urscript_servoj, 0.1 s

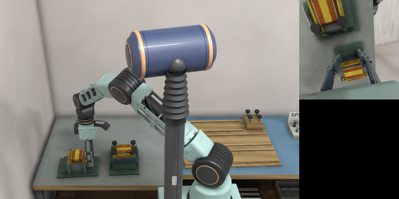R joints -62 51 -23 82 22 52 122, 425 425 55, 0 0 -100, -100 -2 0, 60. Torso joints 346. Base. Camera -963 244 1170, 85 -4 -52, -6 -100 -1
servoj([-1.0763, 0.8823, -0.3972, 1.4293, 0.3829, 0.9102, 2.1257])
rq_move(144)
set_torso([0.346])
set_base([0.000, 0.000, 0.0000])

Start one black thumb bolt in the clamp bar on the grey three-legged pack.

servoj([-1.0778, 0.8436, -0.4076, 1.4358, 0.3707, 0.9413, 2.1260])
